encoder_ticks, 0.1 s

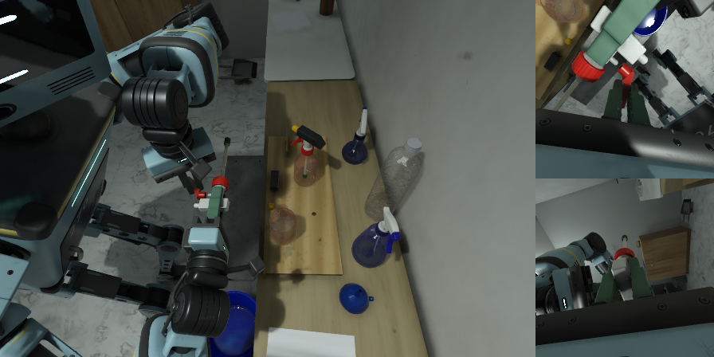R joints 64 29 -22 121 -72 58 52, 442 -41 257, 0 100 1, -1 1 -100, 16. L joints 141 11 -81 104 -69 98 35, 390 -17 261, 0 0 -100, -87 -49 0, 9. Torso joints 323. Base. Camera 572 -330 720, -6 58 -81, 100 3 -5
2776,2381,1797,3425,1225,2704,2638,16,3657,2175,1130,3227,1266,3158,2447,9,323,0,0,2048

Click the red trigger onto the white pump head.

2776,2381,1797,3425,1225,2704,2638,0,3657,2176,1130,3227,1266,3158,2446,0,323,0,0,2048
